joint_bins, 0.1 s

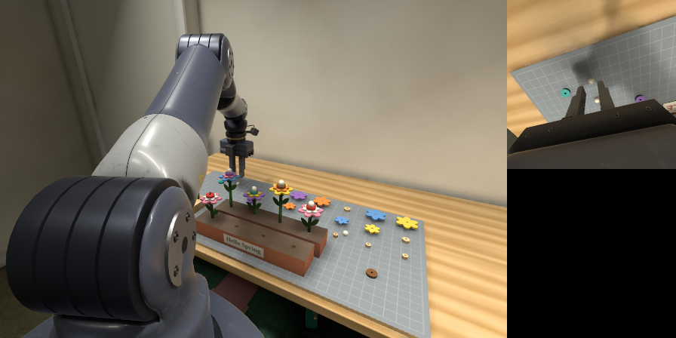R joints -25 71 38 0 71 25, 642 273 58, -1 0 -100, -1 -100 0, 25. Torso joints 542. Base. Camera -31 -192 421, 79 47 -39, 50 -86 -1

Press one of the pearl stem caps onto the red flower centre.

128 128 128 128 128 128 57 128 128 128 128
